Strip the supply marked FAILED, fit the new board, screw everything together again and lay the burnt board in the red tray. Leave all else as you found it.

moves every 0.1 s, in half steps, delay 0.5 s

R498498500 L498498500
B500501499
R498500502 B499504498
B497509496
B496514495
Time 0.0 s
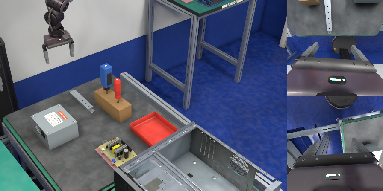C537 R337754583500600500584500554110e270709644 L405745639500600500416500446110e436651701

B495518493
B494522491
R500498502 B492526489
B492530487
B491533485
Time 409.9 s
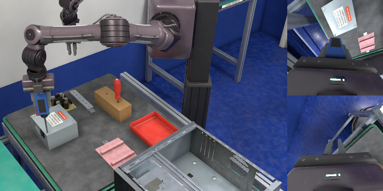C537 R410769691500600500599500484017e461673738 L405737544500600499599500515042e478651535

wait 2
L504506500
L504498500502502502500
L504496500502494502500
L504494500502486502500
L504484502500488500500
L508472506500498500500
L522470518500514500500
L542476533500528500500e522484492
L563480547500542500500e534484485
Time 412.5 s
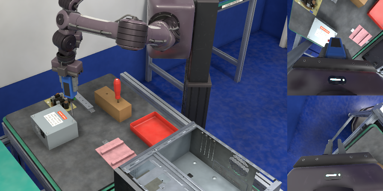C537 R410769690500600500599500484017e461673738 L430731563499600500592500462042e493648526

L504522502
L504522502
L502518502
L502516500
L504514502
L504516502
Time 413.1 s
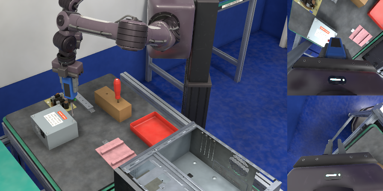C537 R410769691500600500599500484017e461673738 L430733563499600500593501462042e493649526

L502516500
hold
hold
hold
L504516500
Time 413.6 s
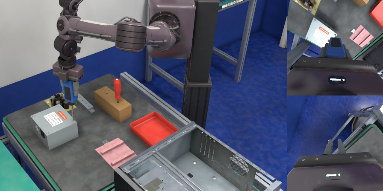C537 R411769691499600500599501484017e461673738 L430736563499600499593501462042e492650526

hold
hold
hold
hold
hold
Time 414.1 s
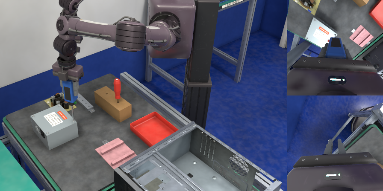C537 R411769691500600500599500484017e461673737 L430736563499600499593500462042e491650526

hold
L504516500
hold
hold
hold
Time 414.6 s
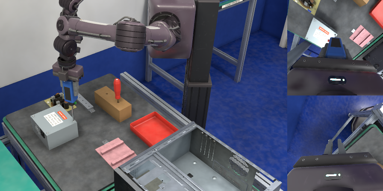C537 R410769691500600500599500484017e461673737 L430736563499600499593500462042e491650526

hold
hold
hold
hold
hold
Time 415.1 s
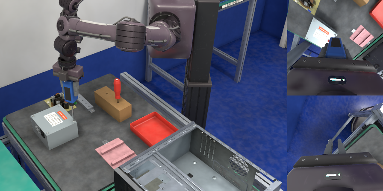C537 R410769691500600500599500484017e461673737 L430737563499600499593500462042e491650526

L502512500
hold
L502512500502502500500
hold
hold
